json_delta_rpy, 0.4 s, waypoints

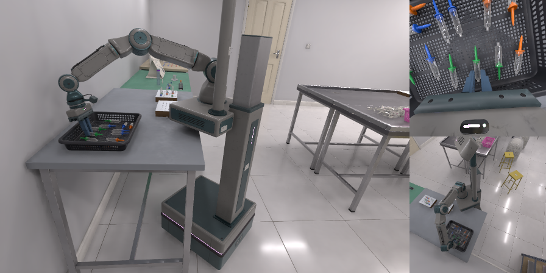R 353 542 19, -20 -13 -97, -53 85 0, 12. Base. Camera -587 969 465, 52 -74 -43, -80 -60 8

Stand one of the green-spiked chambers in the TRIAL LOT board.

{"arm": {"position": {"x": -10.1, "y": -8.6, "z": 74.0}, "rotation": {"roll": 0.1, "pitch": 0.0, "yaw": 0.0}, "grip": 0.08}}
